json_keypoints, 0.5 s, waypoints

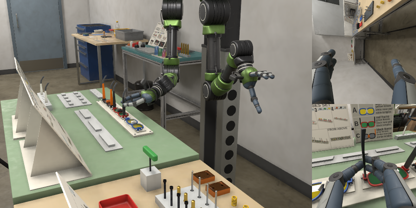R 537 199 961, 96 -13 -25, -13 -99 2, 0, tips 0 -8 144, 12 8 147, -12 8 146. L 163 691 1086, 17 94 -31, -5 -31 -95, 126, tips 0 75 145, 12 -74 147, -12 -74 147. Base. Camera 1010 1641 1429, -38 -88 -30, -91 40 -2
{"right": {"points": [422.2, 215.4, 991.7, 538.5, 209.1, 961.3, 535.8, 189.3, 961.7], "thumb": [0.0, -7.5, 143.9], "index": [11.5, 7.8, 146.6], "middle": [-11.5, 8.1, 146.1]}, "left": {"points": [142.8, 578.2, 1123.8, 158.6, 668.1, 1017.0, 166.5, 712.9, 1155.9], "thumb": [0.0, 75.2, 145.4], "index": [11.5, -74.0, 146.6], "middle": [-11.5, -74.0, 146.6]}, "base": [0.0, 0.0, 0.000]}

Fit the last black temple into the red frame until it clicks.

{"right": {"points": [421.8, 215.4, 985.0, 538.1, 209.0, 954.5, 535.5, 189.2, 954.9], "thumb": [0.0, 16.3, 130.2], "index": [11.5, -18.1, 131.6], "middle": [-11.5, -16.5, 131.3]}, "left": {"points": [142.8, 578.2, 1123.8, 158.7, 668.1, 1017.0, 166.5, 712.9, 1155.9], "index": [11.5, -74.1, 146.5], "middle": [-11.5, -74.1, 146.5]}, "base": [0.0, 0.1, 0.000]}
